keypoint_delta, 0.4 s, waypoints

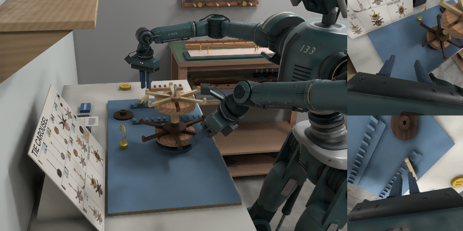R -110 649 1587, 0 100 0, -85 1 53, 17. L 77 561 1002, -52 78 35, 56 1 83, 52. Base. Camera 756, 0 44 90, 100 -1 0

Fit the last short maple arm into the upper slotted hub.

R490532524504500508496500492 L499500501502502499501501499 B500500500
